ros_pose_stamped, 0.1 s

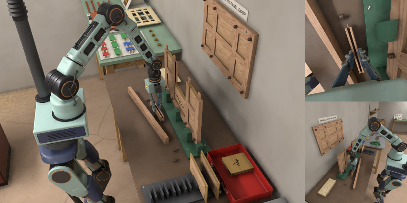R 463 185 818, 1 -3 -100, 99 15 0, 19. Base. Camera 199 -1180 1953, 14 77 -62, 98 -21 -5
pose: {position: {x: 0.4633, y: 0.1852, z: 0.8185}, orientation: {x: 0.653, y: 0.757, z: -0.010, w: 0.014}}
gripper: {position: 0.0185}
base: {forward: 0.0000, left: 0.0000, turn_left: 0.000}

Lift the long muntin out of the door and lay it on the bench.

pose: {position: {x: 0.4633, y: 0.1851, z: 0.8188}, orientation: {x: 0.653, y: 0.757, z: -0.011, w: 0.014}}
gripper: {position: 0.0369}
base: {forward: -0.0001, left: 0.0000, turn_left: 0.000}
